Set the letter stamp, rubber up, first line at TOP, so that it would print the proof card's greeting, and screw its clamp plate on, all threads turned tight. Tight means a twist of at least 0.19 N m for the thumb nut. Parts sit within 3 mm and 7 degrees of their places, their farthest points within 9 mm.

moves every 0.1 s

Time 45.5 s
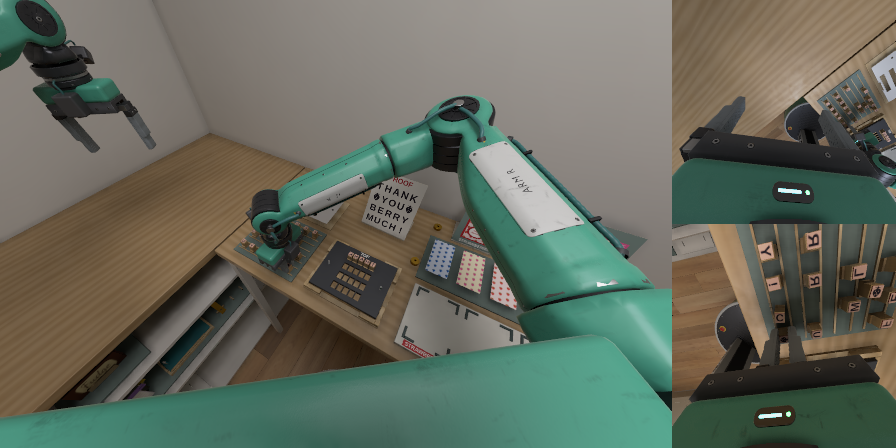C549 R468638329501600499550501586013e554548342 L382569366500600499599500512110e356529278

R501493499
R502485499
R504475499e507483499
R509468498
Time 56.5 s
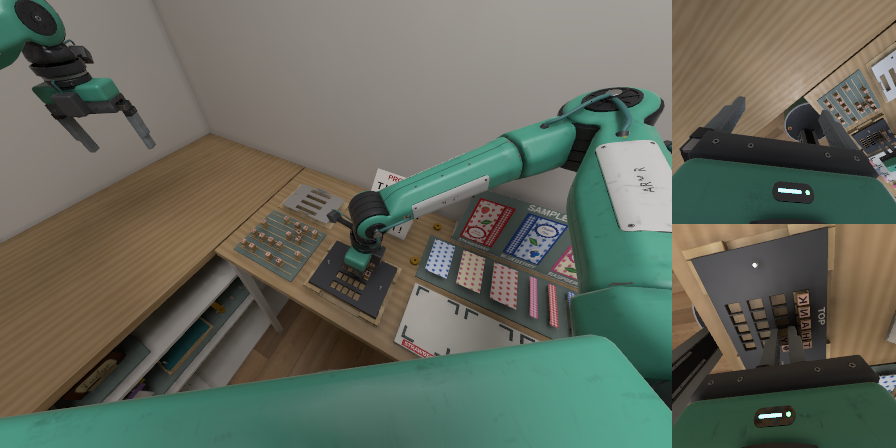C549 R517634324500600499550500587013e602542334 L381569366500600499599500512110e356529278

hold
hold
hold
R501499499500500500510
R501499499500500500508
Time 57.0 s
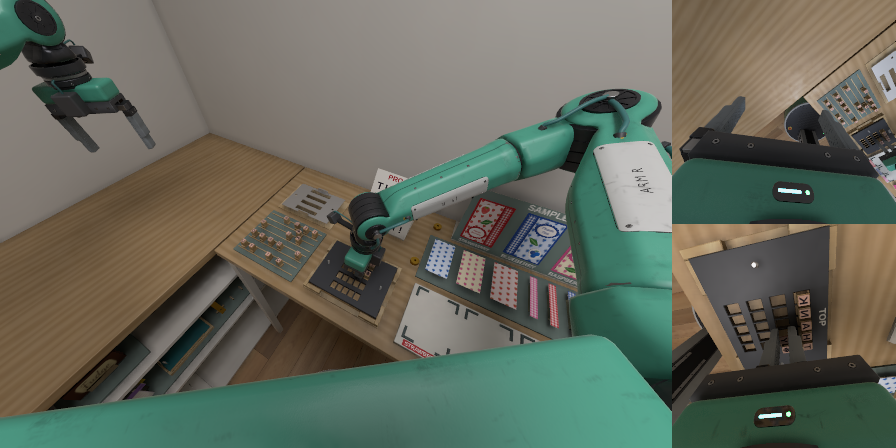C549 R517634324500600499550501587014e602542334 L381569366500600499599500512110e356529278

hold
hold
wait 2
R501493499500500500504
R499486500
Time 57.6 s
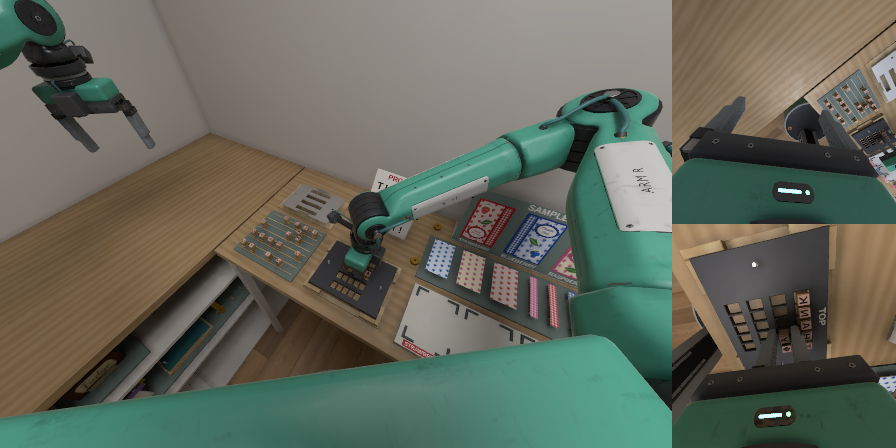C549 R517633323500600499550501587025e603542334 L381569366500600499599500512110e356529278

R488482505
R474483511e477489508
R462489517
R453495520
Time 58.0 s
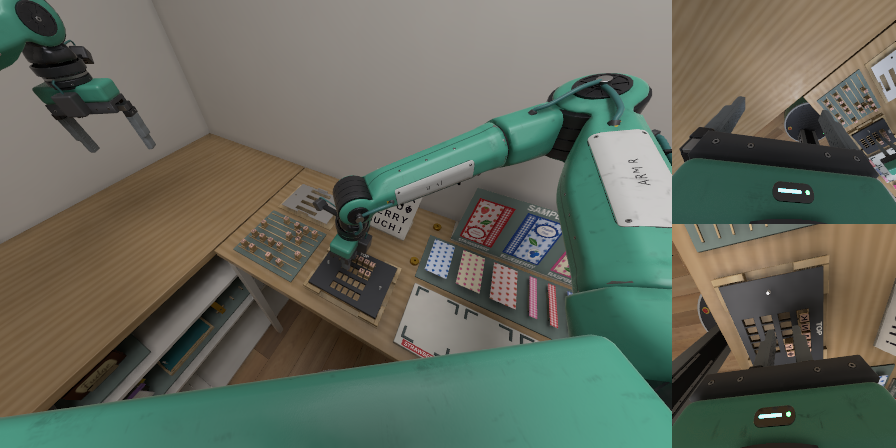C549 R507627329500600499550501587025e593538337 L381569366500600499599500512110e356529278

R451499521
R451499521
R451499521
R451499521e453505505
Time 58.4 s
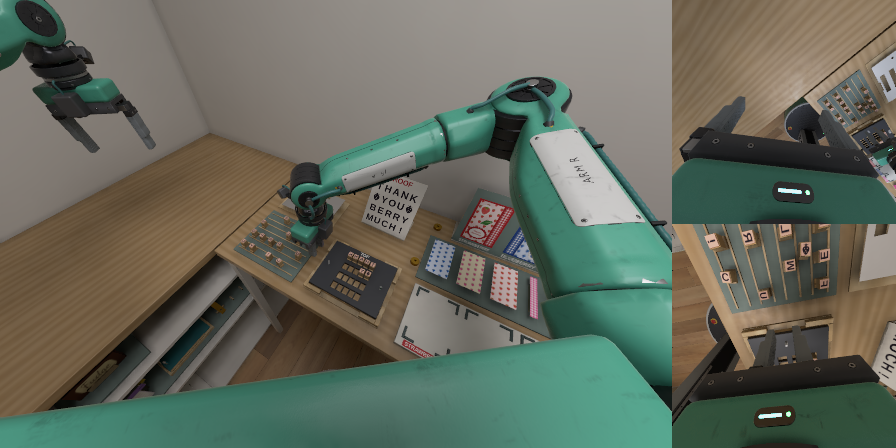C549 R485627338501600499550501587025e573541341 L381569366500600499599500512110e356529278

R451499522
R451498522
R451499522
R451500522
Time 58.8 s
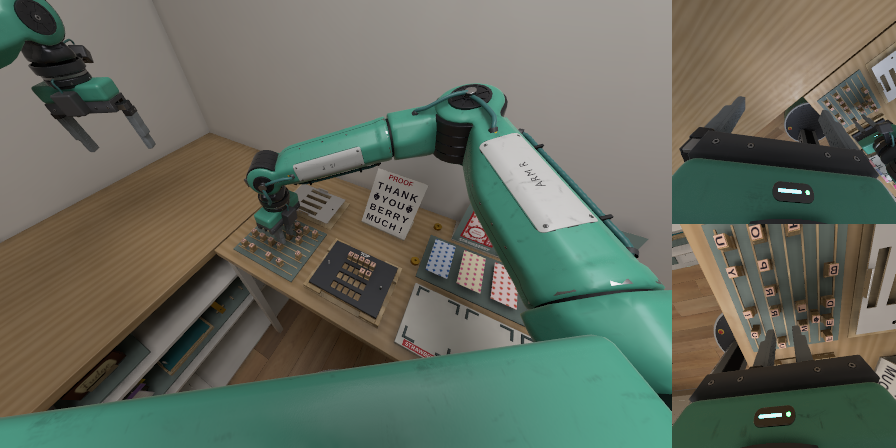C549 R464627348501600498550501587025e552544342 L381569366500600499599500512110e356529278

R451499522
R453501521
R460507518
R469514514
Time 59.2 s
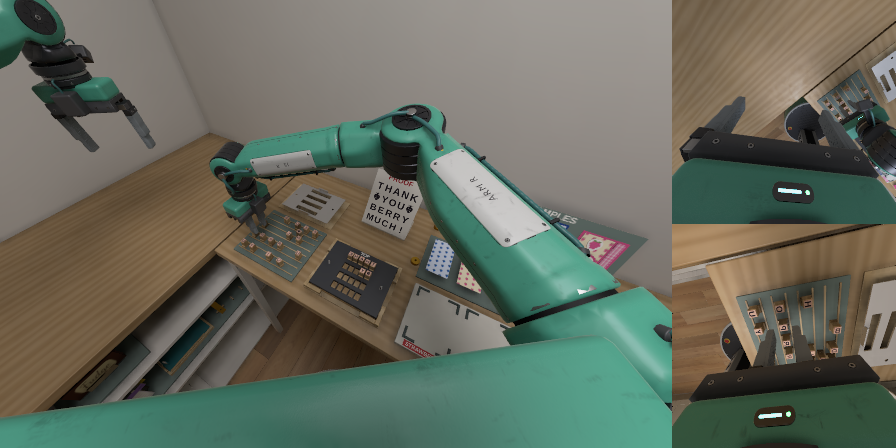C549 R443628357501600498550501587025e532550338 L382569366500600499599500512110e356529278

R483518509
R495520504
R501516501
R502510500
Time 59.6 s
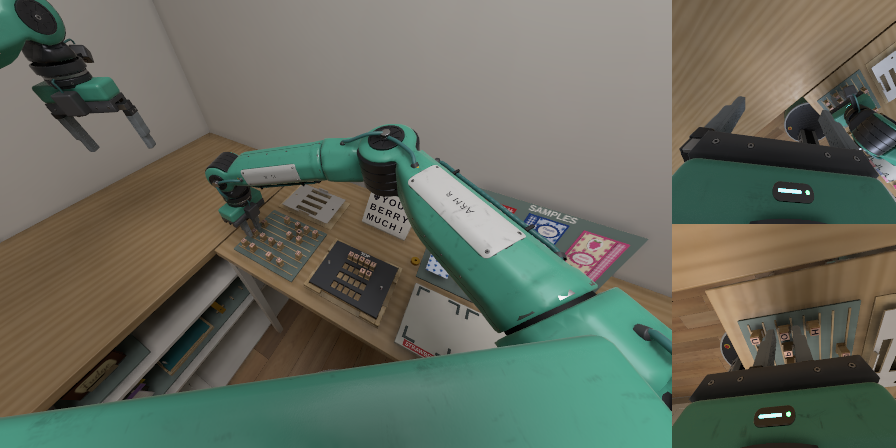C549 R438636359501600499550501587025e525556335 L382569366500600499599500512110e356529278

hold
hold
R501499498
hold
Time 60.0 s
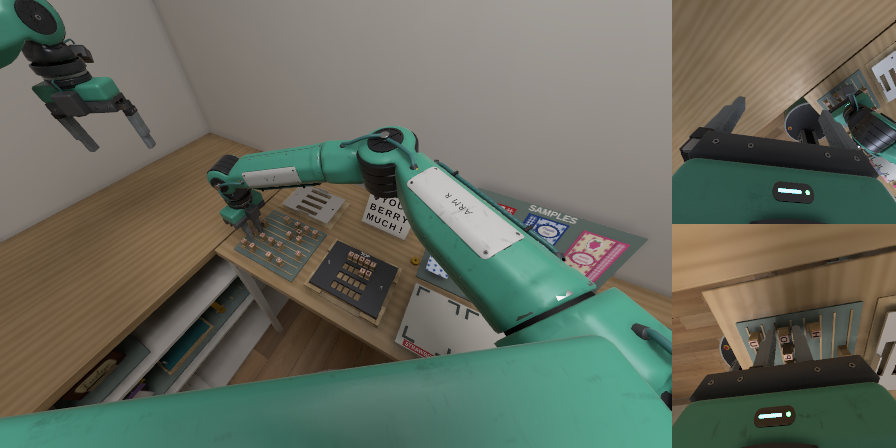C549 R438638359501600499550500587025e525557336 L382569366500600499599500512110e356529278

hold
hold
R501499500500500500484
hold
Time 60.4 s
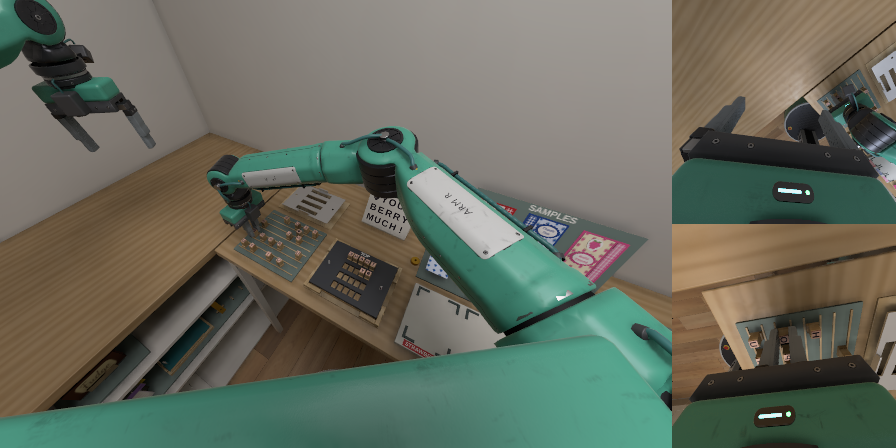C549 R438638360501600499550500587014e525557335 L382569366500600499599500512110e356529278

hold
hold
hold
R502499498500500500495
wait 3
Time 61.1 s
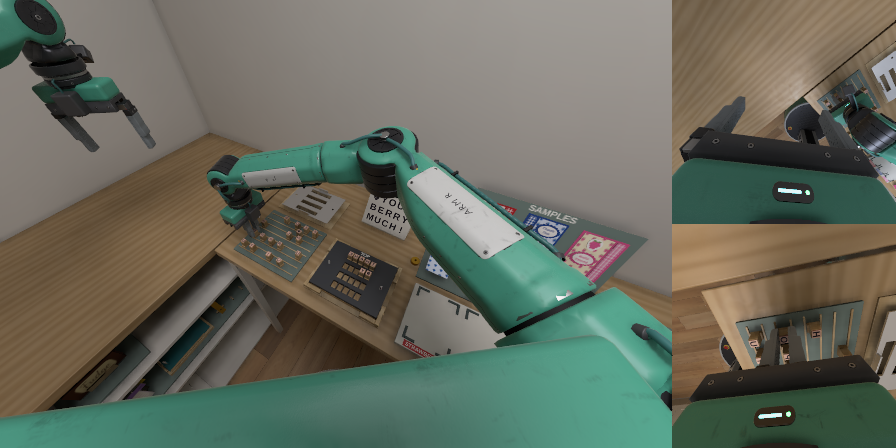C549 R438638359501600499550500587013e525557336 L382569366500600499599500512110e356529278

R501492499
R502484499
R505472498
R511465495
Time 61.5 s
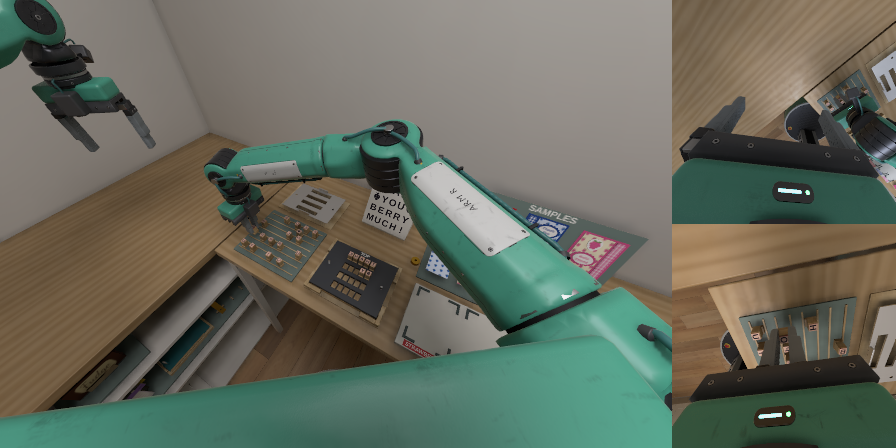C549 R439631359501600499550500587013e527553336 L382569366500600499599500512110e357529278

R527472487
R543483480
R551492478
R552497477e548488508
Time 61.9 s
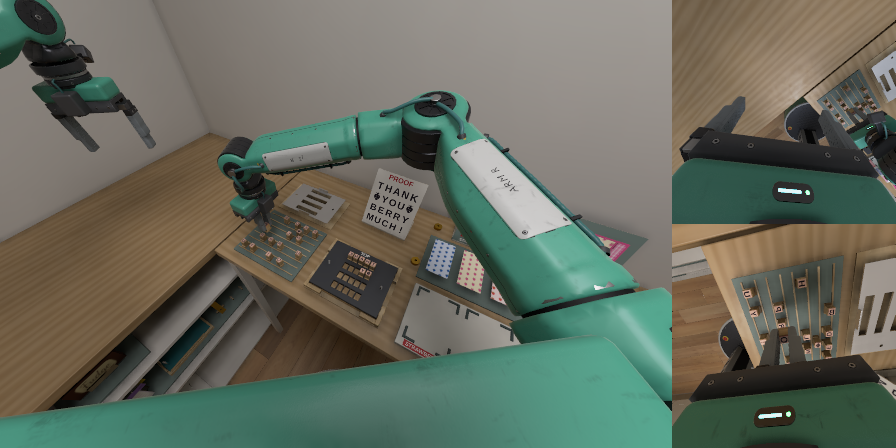C549 R454623352500600500550500587013e544544341 L382568366500600499599500512110e356529278

R551500477e547489505
R551500477e547489502
R552501476
R553500476
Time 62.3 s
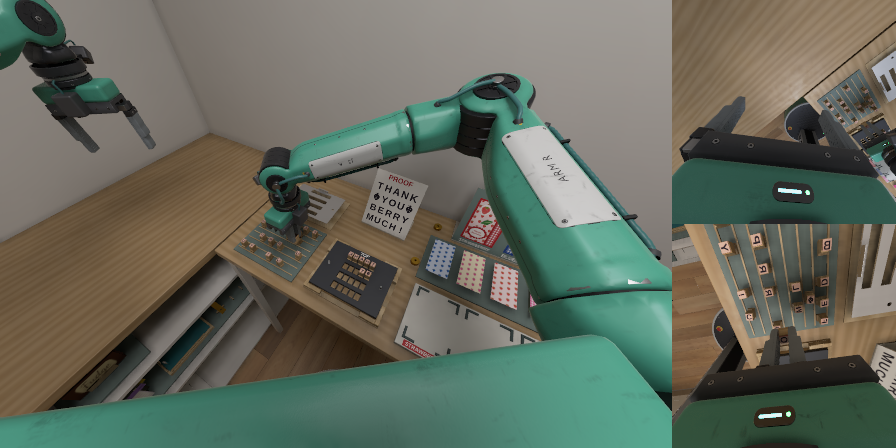C549 R476623342500600499550500587013e565539342 L381569366500600499599500512110e356529278

R553500477
R552501477
R552500477500501500500
R551501477
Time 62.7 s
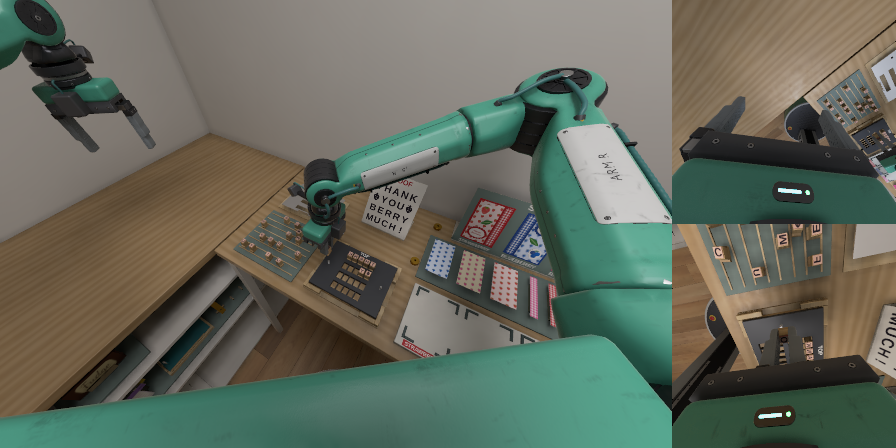C549 R498623333500600500551500586013e586537338 L381569366500600499599500512110e356529278

R546504479e540499488
R538508483e532500489
R523513490
R510517495
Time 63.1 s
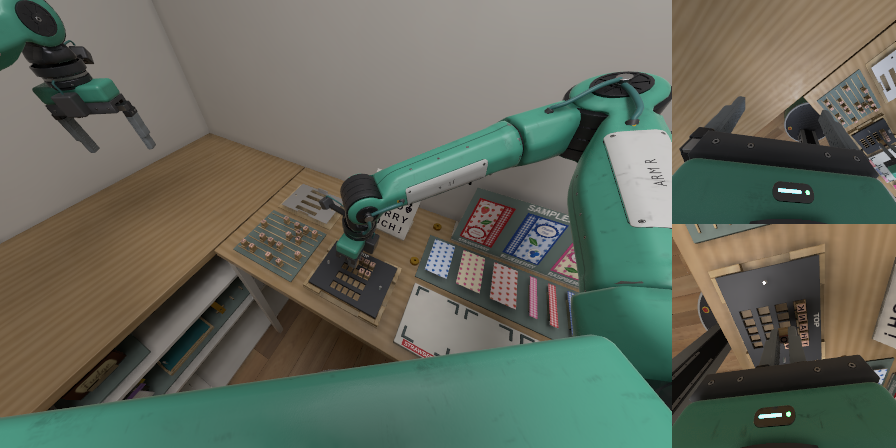C549 R513626326500600499551501586013e600538334 L381569366500600499599500512110e356529278

R502515498
R500510499
R501505499
R501501499
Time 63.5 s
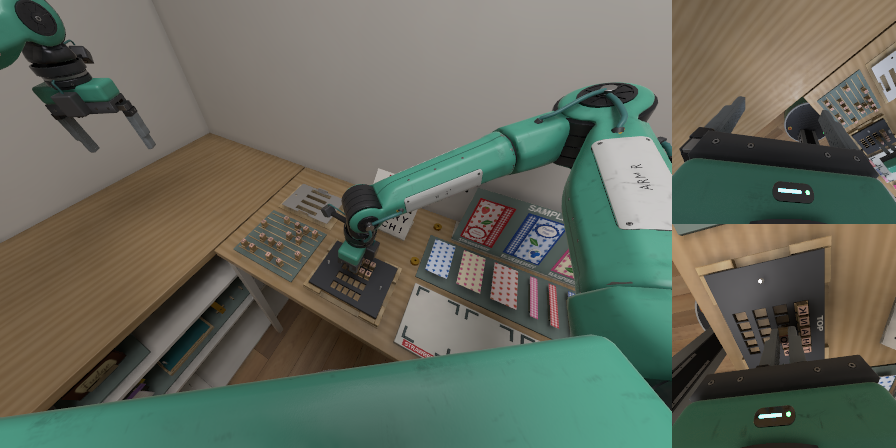C549 R514631325500600499551501586013e600541335 L381569366500600499599500512110e356529278

hold
hold
hold
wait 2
R501501499
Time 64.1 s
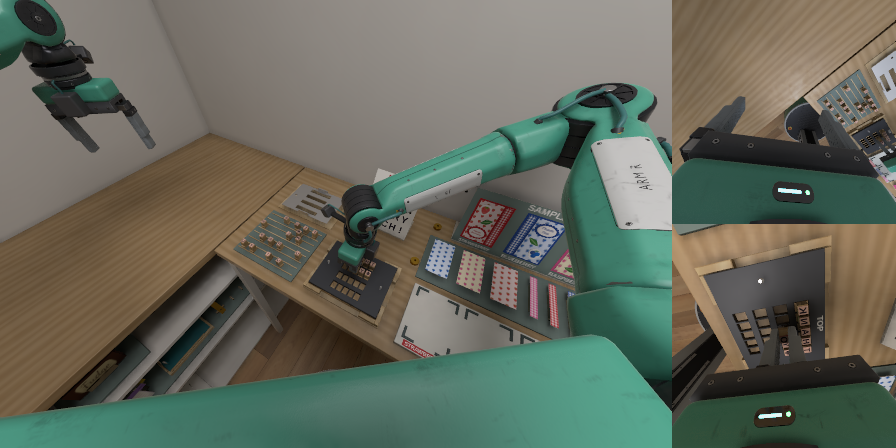C549 R514631326500600499551501586013e600541335 L381569366500600499599500512110e356529278

R501503499
R501504499
R501504499
R501504499
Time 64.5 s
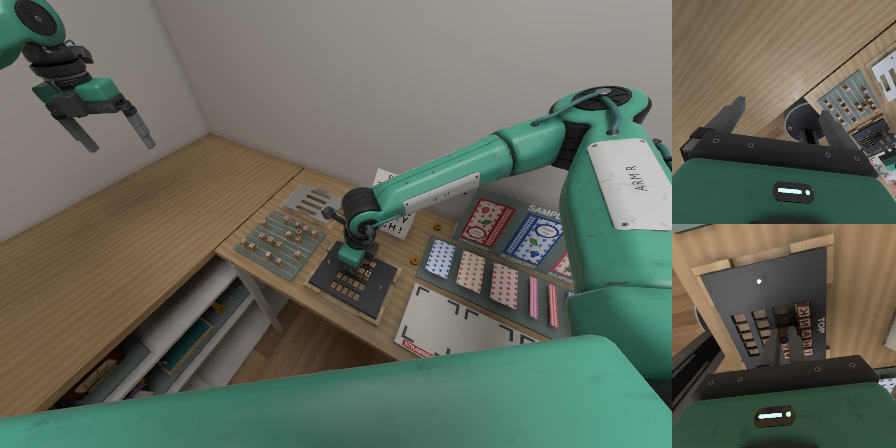C549 R514633325500600499551501586013e599542335 L381569366500600499599500512110e356529278

R501505499
hold
hold
hold
R501499500500500500510
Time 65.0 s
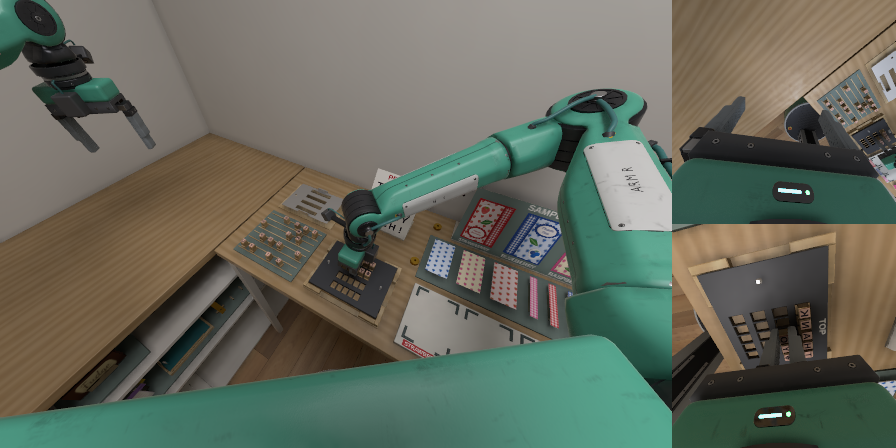C549 R514634325500600499551501586013e599543335 L381569366500600499599500512110e356529278

R501499500500500500508
hold
hold
hold
R501500499
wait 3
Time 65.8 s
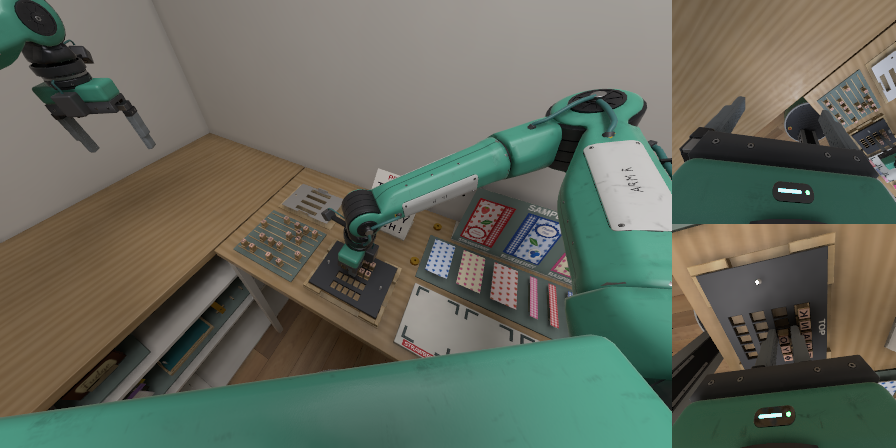C549 R514635326500600499551501586021e599543335 L381569366500600499599500512110e356529278

R501494499500500500504
R499487499
R491483502
R481482505
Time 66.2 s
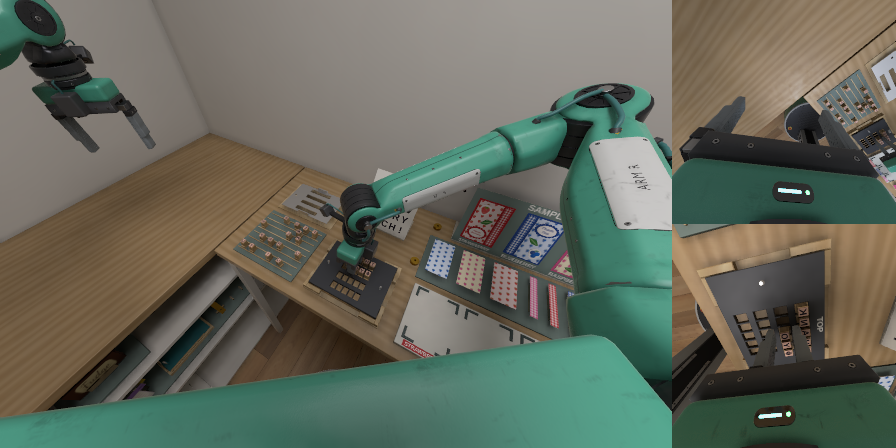C549 R512630326500600499551501586025e598540335 L381569366500600499599500512110e356529278

R468487510e470493509
R458494513e459497512
R452498515
R452499515
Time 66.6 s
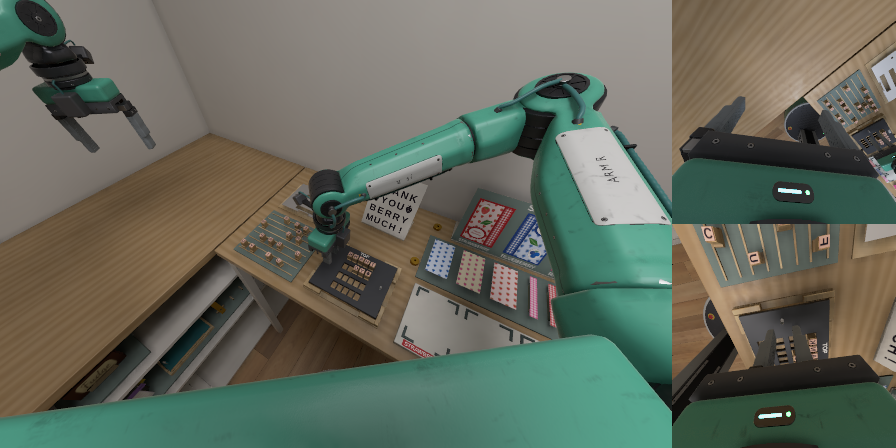C549 R495627332501600499551501586025e582539340 L381569366500600499599500512110e356529278

R454501514
R457504513
R466510511
R477517507
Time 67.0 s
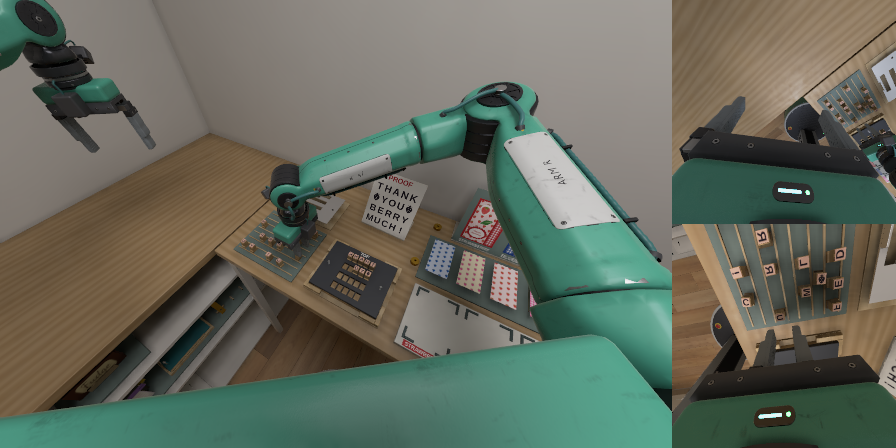C549 R477629338501600499551501586025e565543342 L381569366500600499599500512110e356529278

R490519503
R498516501
R502511500
R502507499
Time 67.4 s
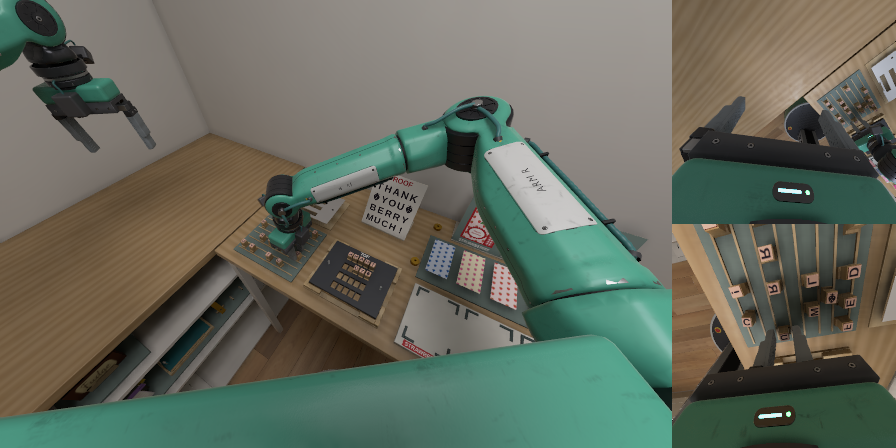C549 R474636339501600499551501586025e561548343 L382569366500600499599500512110e356529278

R501504499
hold
R501499499
hold
hold
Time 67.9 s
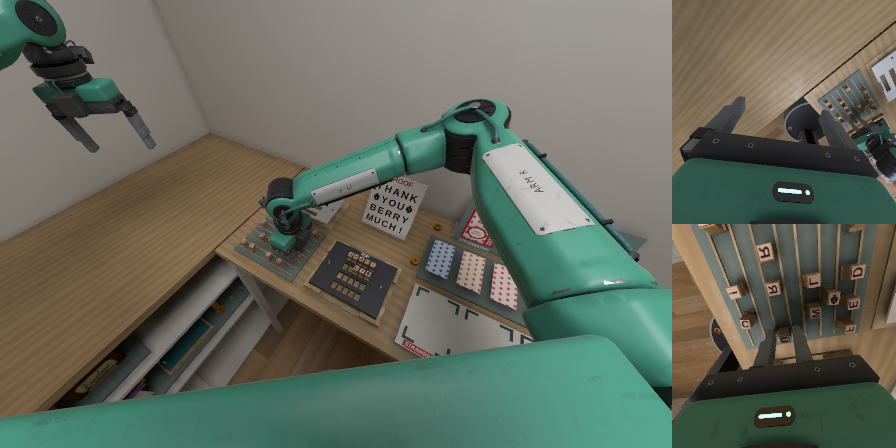C549 R474638339501600499551501586025e561549343 L381569366500600499599500512110e356529278

hold
R501499499500499500484
hold
hold
hold
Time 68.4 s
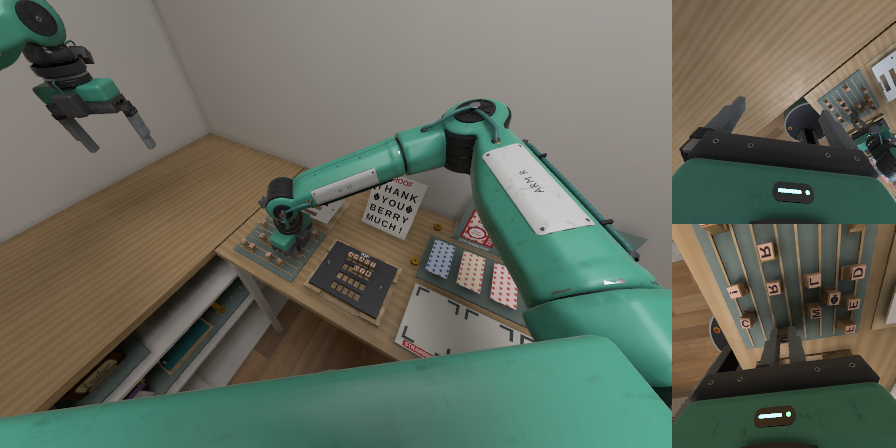C549 R474638339501600499550501587013e561549343 L381569366500600499599500512110e356529278

R501499499500500501495
hold
hold
R501494499
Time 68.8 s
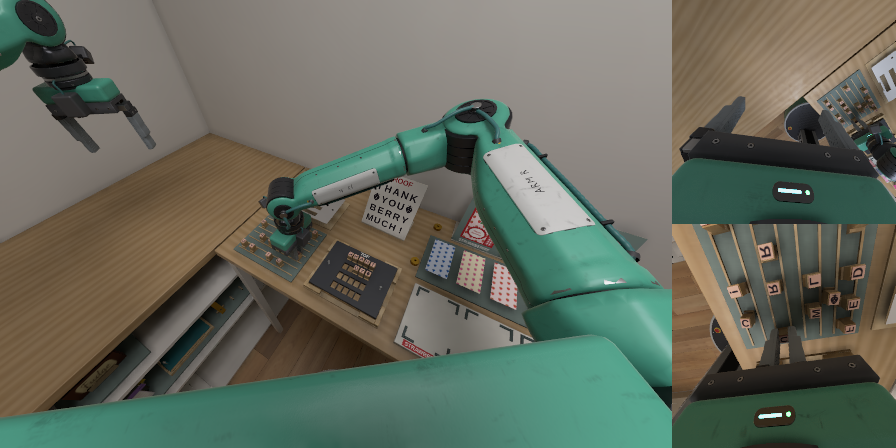C549 R474638339500600499550501587013e561549343 L381569366500600499599500512110e356529278

R502487499
R503476498e503485499
R507469497e507481498
R521472493e520481497
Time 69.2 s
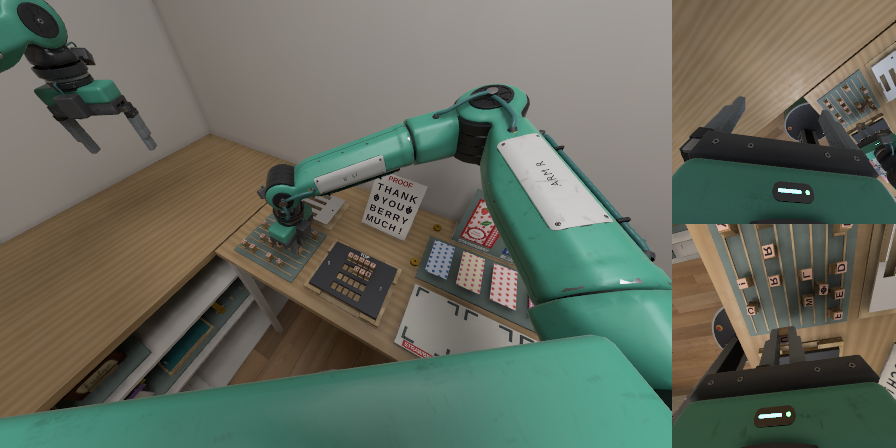C549 R476628338500600499550501587013e564543342 L382569366500600499599500512110e356529278

R537480488
R547489486
R550496485
R549500484
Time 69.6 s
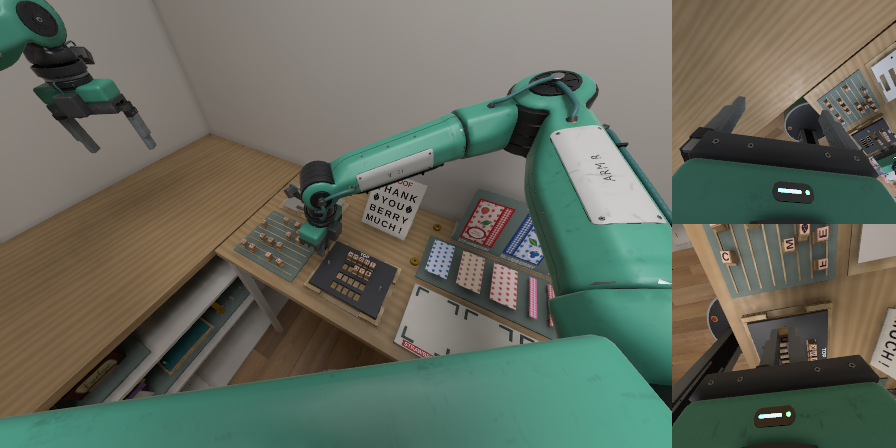C549 R495624332499600499550501587013e581538340 L381569366500600499599500512110e356529278

R546502485500500499500
R539506487
R529510491e524503493
R516514495
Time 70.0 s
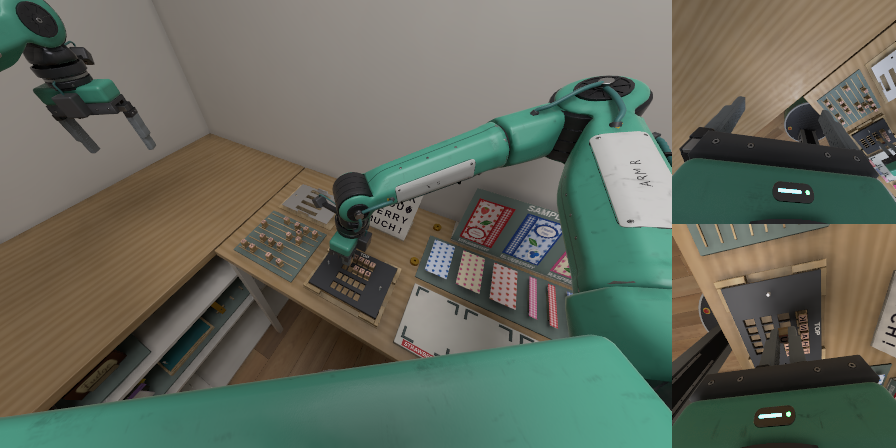C549 R510627328500600499550501587013e596539336 L381569366500600499599500512110e356529278

R506515498
R501512499
R500508499
hold
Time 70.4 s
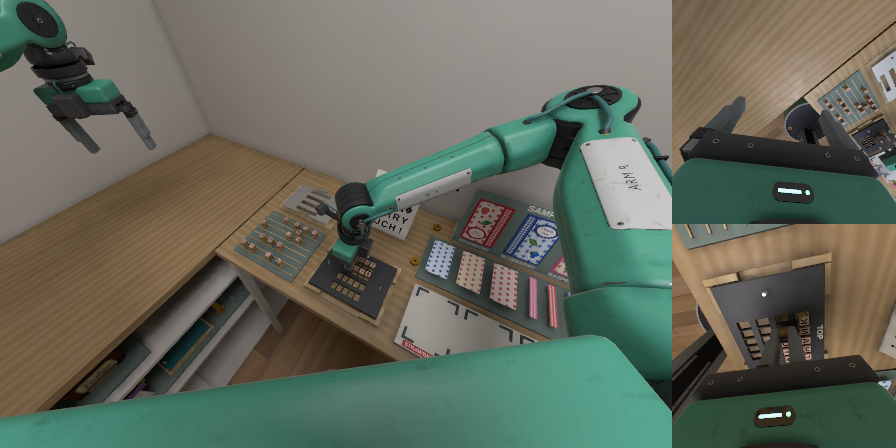C549 R511632327500600499550501587013e597542336 L381569366500600499599500512110e356529278

hold
hold
hold
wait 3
R501501500
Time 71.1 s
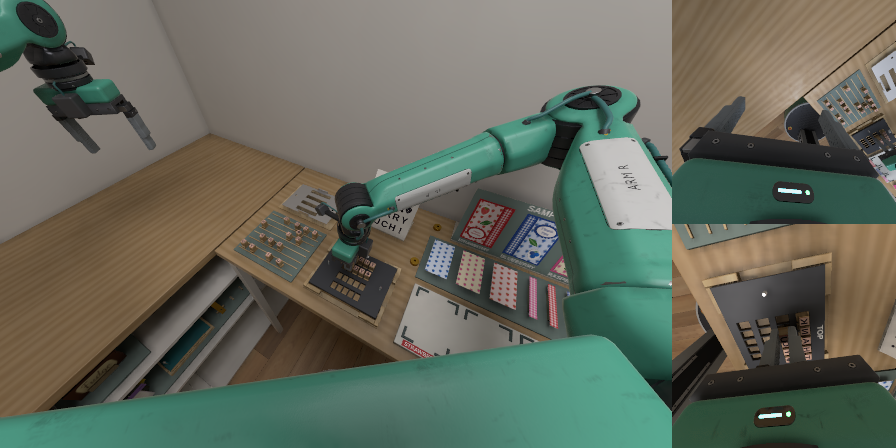C549 R511632328500600499550501587013e597542336 L381569366500600499599500512110e356529278

R501503499500501500500
R501504499
R500504499
R501504499
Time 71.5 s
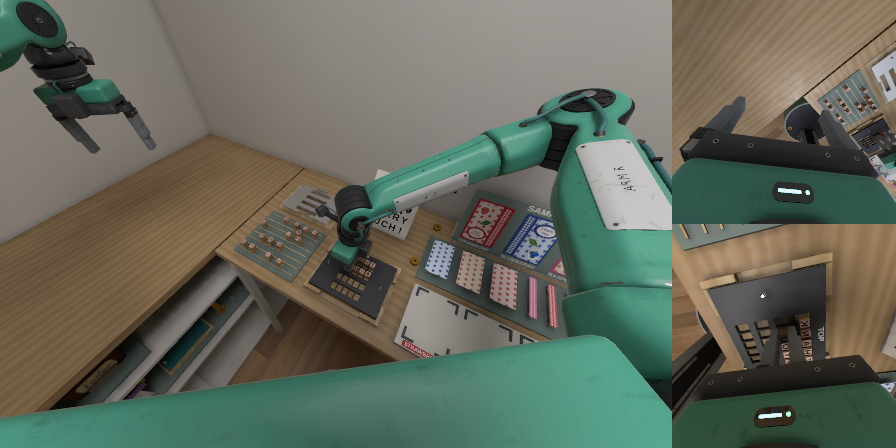C549 R510633328501600499551501586013e596543336 L381569366500600499599500512110e356529278

R501505499
hold
R501501499
hold
hold
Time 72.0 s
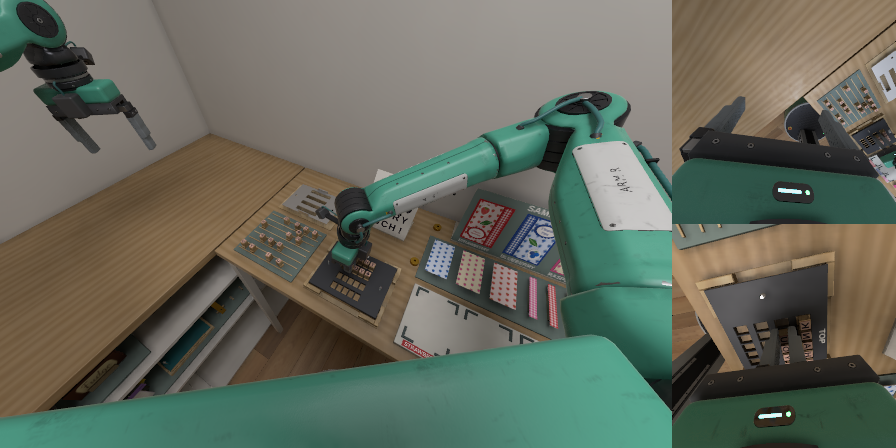C549 R511635328500600499551501586013e596544337 L381569366500600499599500512110e356529278

R501500499500500500510
R501500499500500500508
hold
hold
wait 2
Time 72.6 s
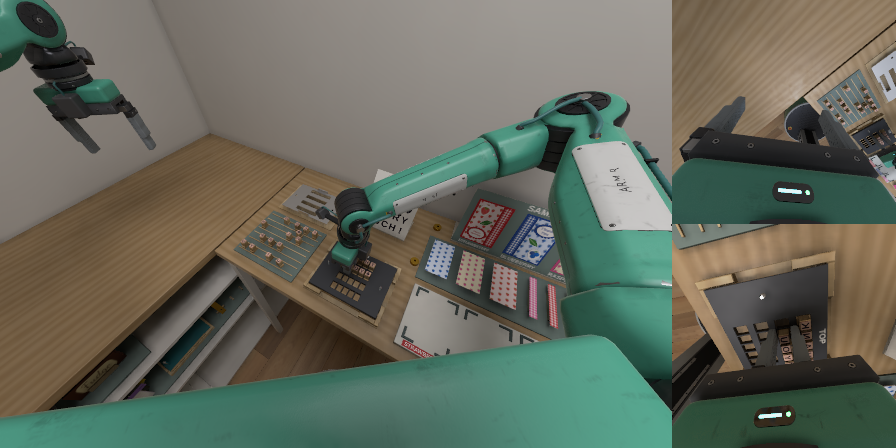C549 R511635328501600499551501586021e596544337 L381569366500600499599500512110e356529278

R501493499500500500504
R500487500500498500500
R493483505500489501500
R485482511500479501500
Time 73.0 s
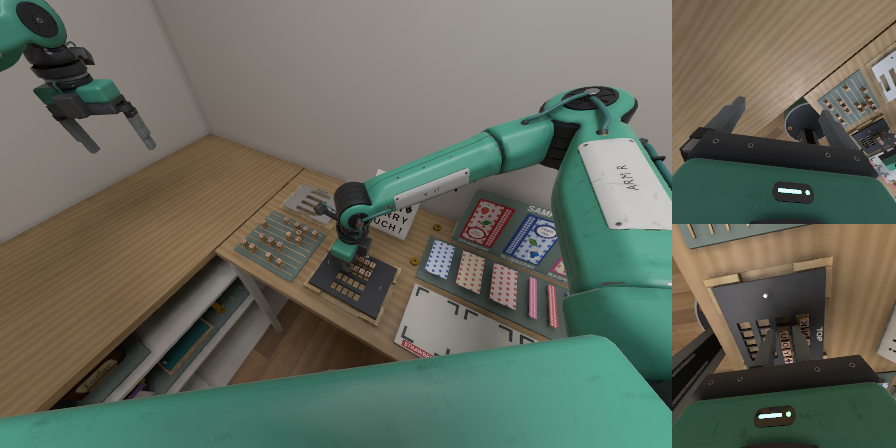C549 R509631329500600499545501589025e596542336 L381569366500600499599500512110e356529278

R478488517500472500500e479494506
R473494522500467500500e473497507
R471498524500465500500
R471499523500465500500
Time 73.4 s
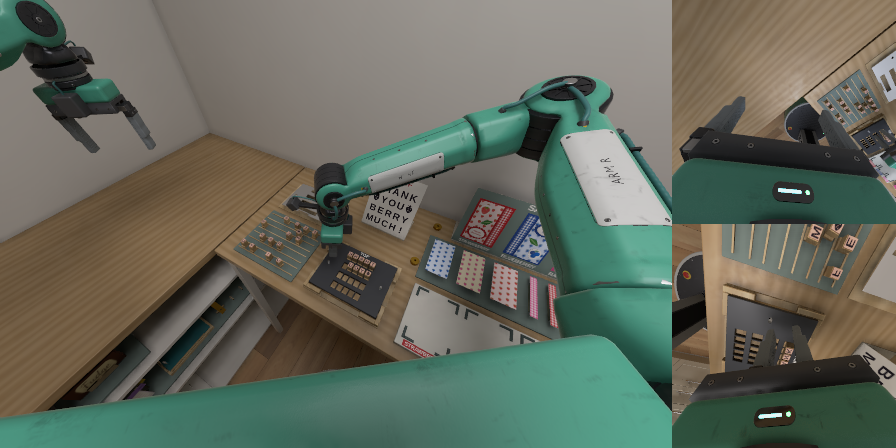C549 R498627338501600499499501600025e586540339 L381569366500600499599500512110e356529278

R471498523500465500500
R471499523501465501500
R471499523501465501500
R471500523500466501500
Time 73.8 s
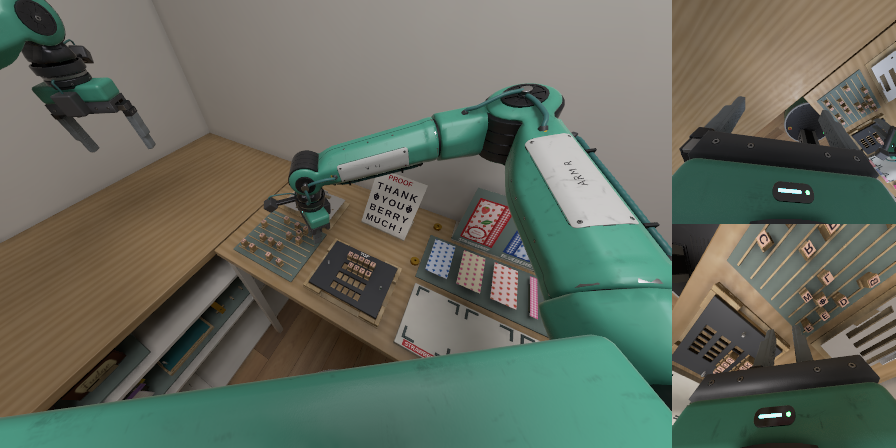C549 R485627348500600499449501586025e574543342 L381569366500600499599500512110e356529278

R474501522500468500500
R477503519500470500500e473508502
R483506513501477501500
R489508508501484501500
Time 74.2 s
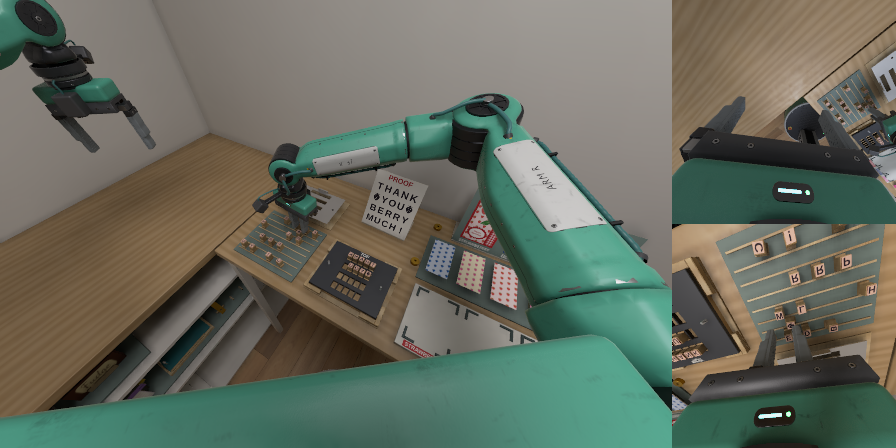C549 R475629356501600499420502559025e563547342 L381569366500600499599500512110e356529278

R496508504
R499506501500498500500
R501503500
hold
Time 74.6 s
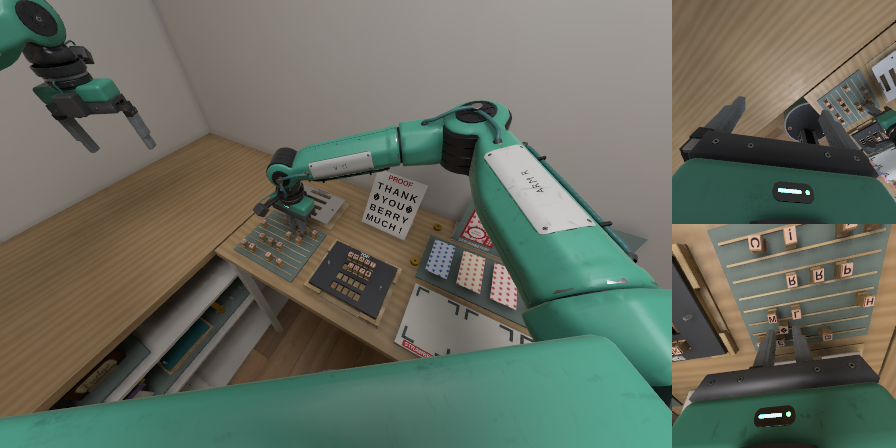C549 R473632358501600499414501551025e561550343 L382569366500600499599500512110e356529278

hold
R501499499
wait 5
R501504499
R501509499500499500500
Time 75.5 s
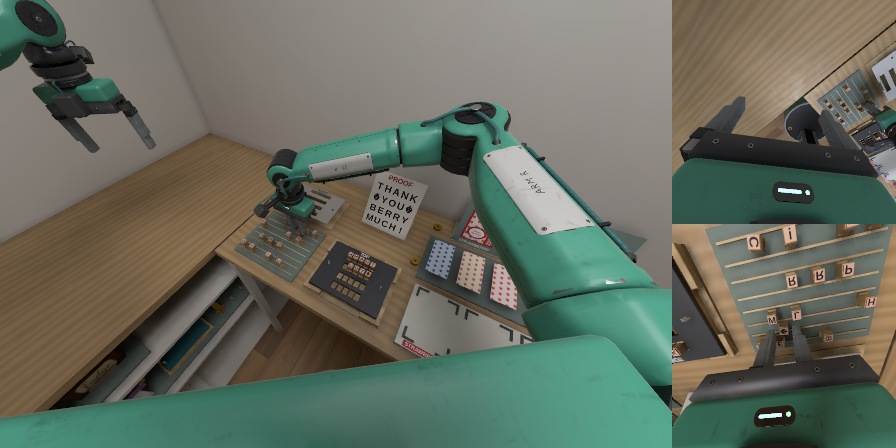C549 R473634358501600499414501551025e561550343 L381569366500600499599500512110e356529278

R501512499
R501511499
R501507499
R501503500
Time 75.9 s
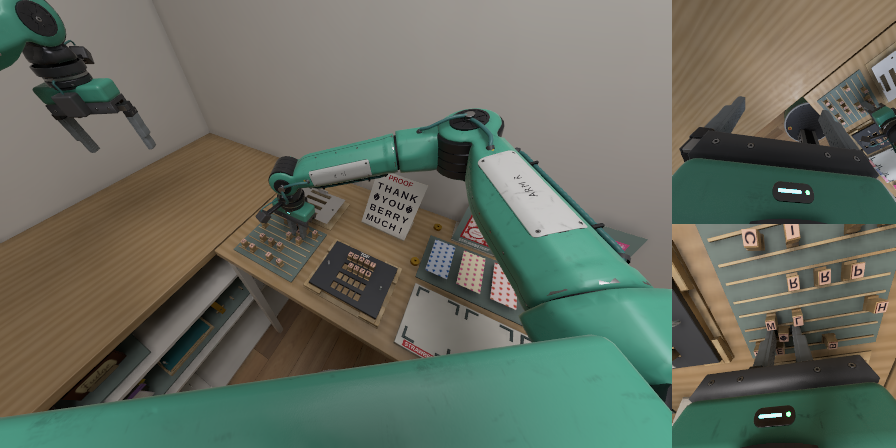C549 R473638358501600499414501550025e560553343 L381569366500600499599500512110e356529278

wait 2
R501499499
hold
R501499499501500500484
hold
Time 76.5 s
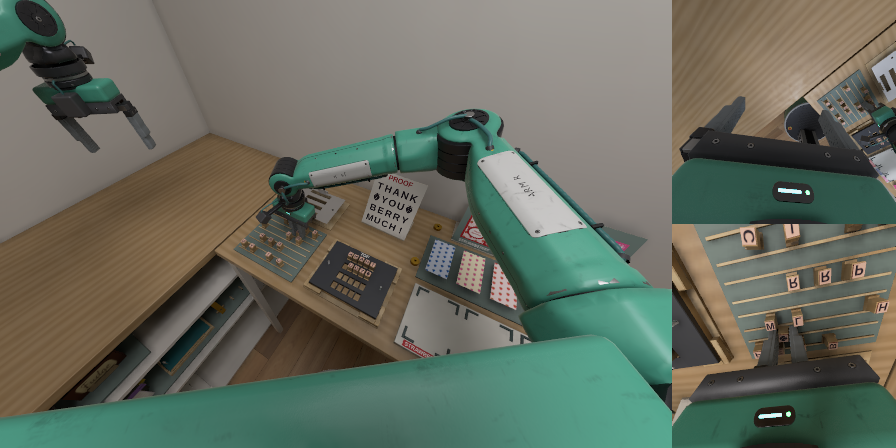C549 R473638358501600500414501550013e560553343 L381569366500600499599500512110e356529278

hold
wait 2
R501499499500500501495
hold
hold
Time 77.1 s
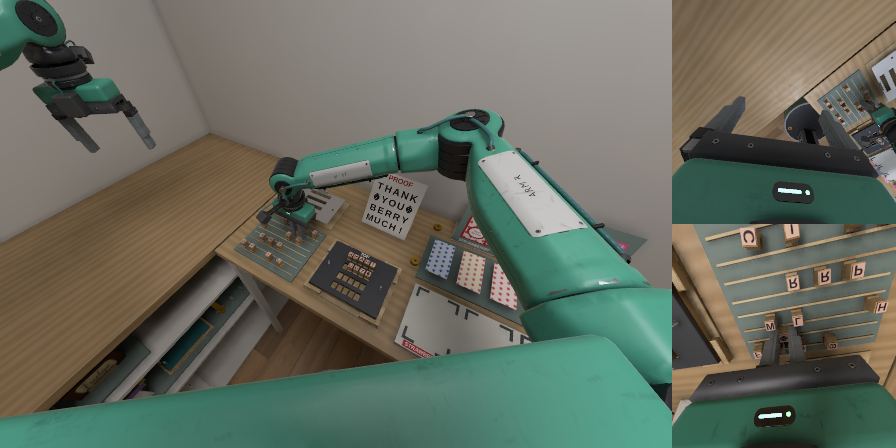C549 R473638358500600500414500550013e561553343 L381569366500600499599500512110e356529278

R502492499
R502484498500502500500
R503474497500508500500
R507469494500516500500
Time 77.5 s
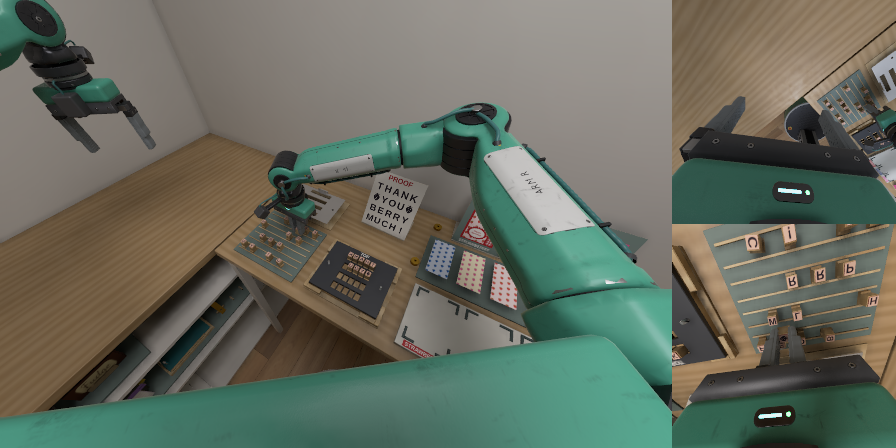C549 R473632358500600500416500555013e562549343 L382569366500600499599500512110e356529278

R516473487500526500500
R526482478500534500500
R531491475500538500500e526486497
R532497474499538500500e527488496
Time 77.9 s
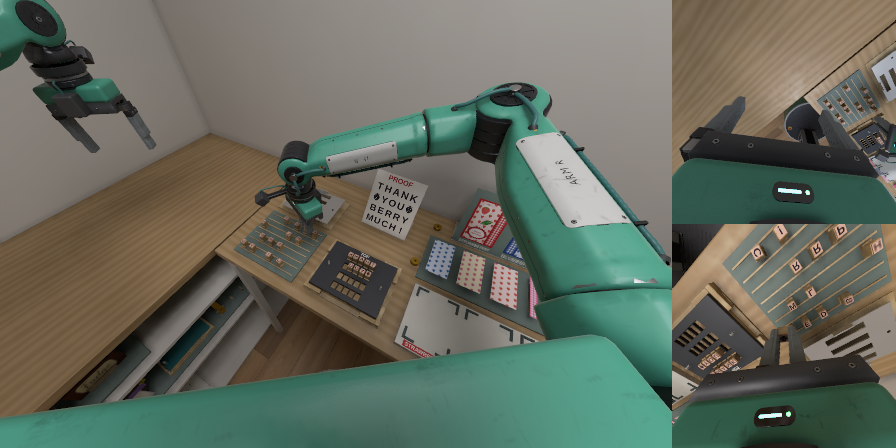C549 R481624351500600500444500583013e572542342 L382569366500600499599500512110e356529278

R532499473499538500500
R532500473500538500500
R532500474500538500500
R532501474499538500500
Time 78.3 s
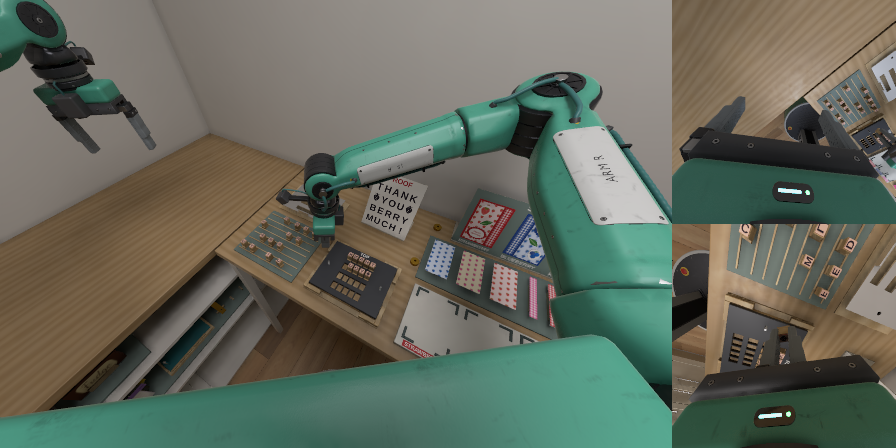C549 R496624339500600500505500600013e585538339 L381569366500600499599500512110e356529278

R531503475499537500500e524494492
R528507476500534499500e520498494
R519512484500522499500e512506498
R508516493e503508501
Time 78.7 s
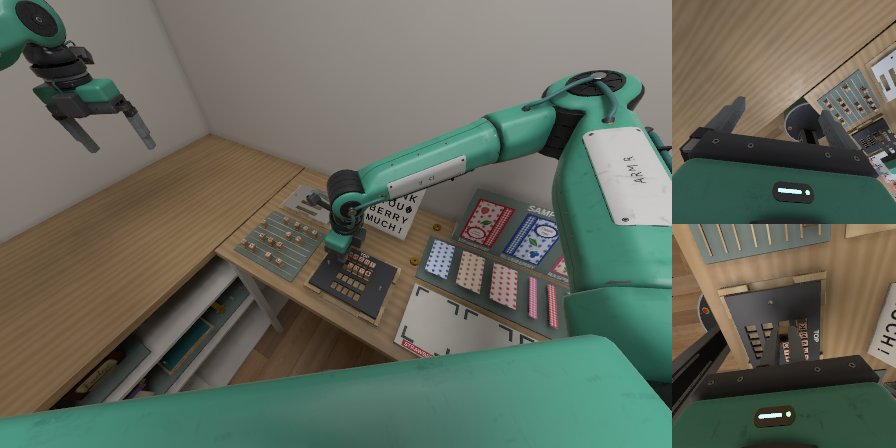C549 R507627330500600499549501587013e593538337 L381569366500600499599500512110e356529278

R502515498500502500500e498508502
R501510500
R501504500
R501501499
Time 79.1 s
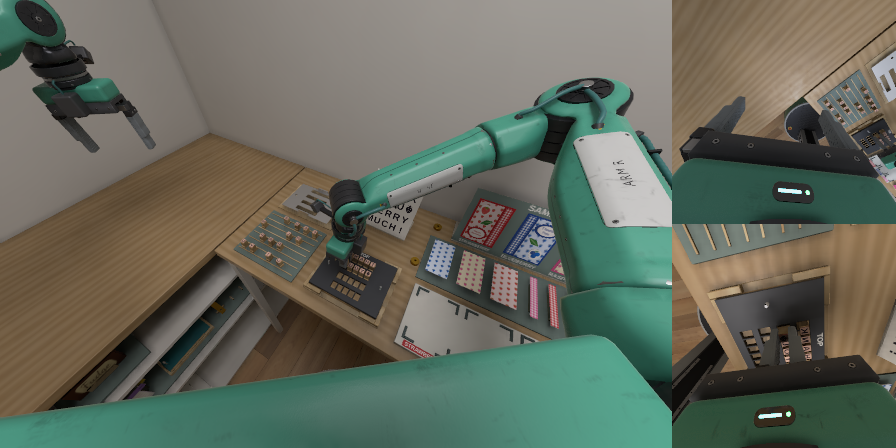C549 R508632329500600499551501586013e593540337 L381569366500600499599500512110e356529278

hold
hold
hold
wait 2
R501501499
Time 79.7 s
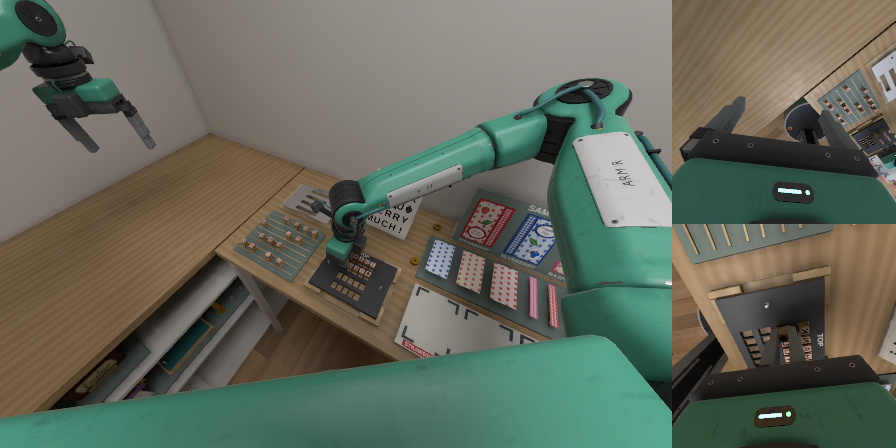C549 R507632329500600499551501586013e593540337 L381569366500600499599500512110e356529278

R501503499
R501504499
R501503499
R501504499
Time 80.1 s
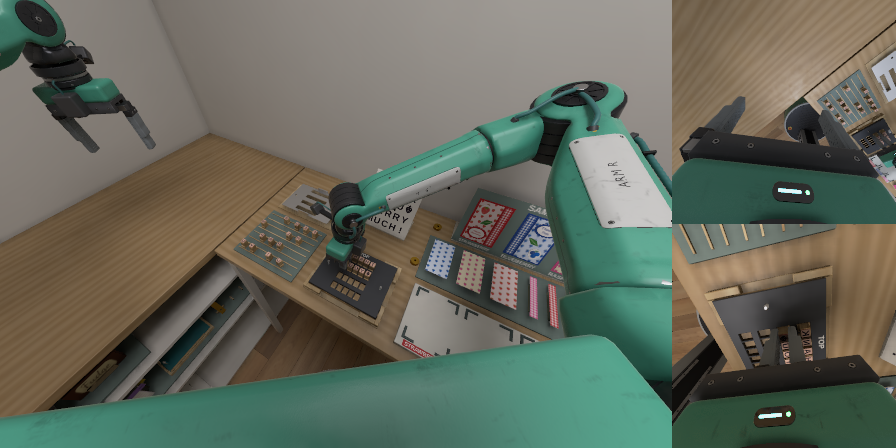C549 R507634329500600499551501586013e593541337 L381569366500600499599500512110e356529278

R501505499
hold
hold
hold
R501500499500500500510
